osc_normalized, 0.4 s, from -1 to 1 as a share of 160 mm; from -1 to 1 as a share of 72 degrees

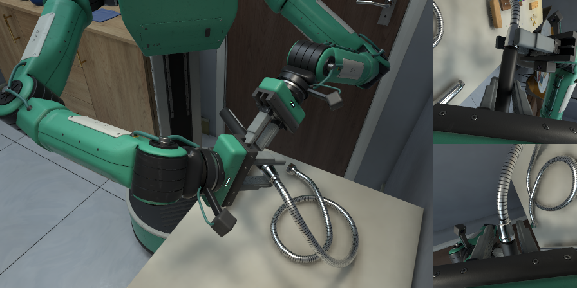R 694 56 188, -18 90 -39, 10 -38 -92, 38. L 622 46 185, 49 -71 -51, 2 -58 81, 23. Camera 1063 -138 605, -73 19 -66, 25 97 1

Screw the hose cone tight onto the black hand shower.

[0.005, -0.014, 0.003, 0.459, 0.048, 0.018, 0.65, 0.000, -0.001, 0.000, 0.000, 0.000, 0.000, 1.00]
